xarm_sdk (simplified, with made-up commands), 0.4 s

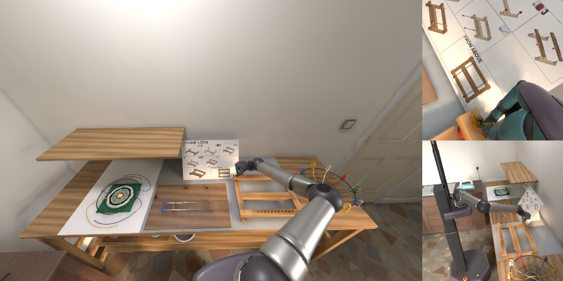R 648 -183 82, 6 0 -100, 92 38 6, 0, tips 15 37 124, 17 51 125, 6 44 65, -10 42 57, -22 41 52. Base. Camera 28 135 888, 78 -15 -60, -19 -98 0
arm.set_servo_cartesian([648.1, -182.8, 82.5, 176.6, 1.4, 112.2])
arm.set_gripper_position(0)
arm.move_thumb(15.3, 37.3, 124.4)
arm.move_index(16.7, 50.9, 125.4)
arm.move_middle(6.1, 44.1, 64.6)
arm.move_ring(-9.8, 41.6, 57.4)
arm.move_little(-21.6, 40.9, 52.1)
base.move(0.0, 0.0, 0.0)

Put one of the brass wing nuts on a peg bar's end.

arm.set_servo_cartesian([644.1, -183.9, 80.9, 176.8, 1.7, 98.9])
arm.move_thumb(15.8, 46.1, 122.1)
arm.move_index(17.4, 46.7, 123.7)
arm.move_middle(6.1, 44.2, 64.5)
arm.move_ring(-9.9, 41.0, 57.9)
arm.move_little(-21.3, 40.9, 52.1)
base.move(-0.1, 0.0, 0.0)
